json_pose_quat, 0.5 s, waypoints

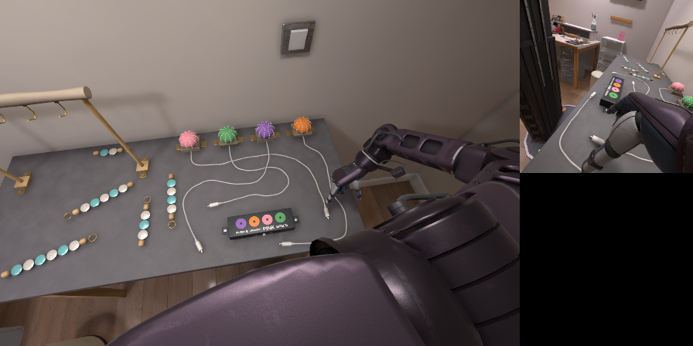R 246 -347 899, -43 14 -89, 31 95 0, 55, tips 13 -8 104, 12 83 106, 5 36 62, -8 34 56, -18 33 50. Base. Head -24 62. Camera 109 -30 1531, 44 -19 -88, -40 -91 0
{"arm": {"position": [0.246, -0.347, 0.899], "rotation": [0.230, -0.153, -0.960, -0.038], "gripper": 0.055, "thumb": [0.013, -0.008, 0.104], "index": [0.012, 0.083, 0.106], "middle": [0.005, 0.036, 0.062], "ring": [-0.008, 0.034, 0.056], "little": [-0.018, 0.033, 0.050]}, "base": [0.000, 0.000, 0.000], "head": [-0.417, 1.075]}

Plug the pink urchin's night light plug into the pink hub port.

{"arm": {"position": [0.248, -0.343, 0.842], "rotation": [0.229, -0.153, -0.961, -0.038], "gripper": 0.023, "thumb": [0.014, 0.016, 0.090], "index": [0.014, 0.061, 0.091], "middle": [0.005, 0.037, 0.062], "ring": [-0.008, 0.034, 0.055], "little": [-0.018, 0.033, 0.051]}}
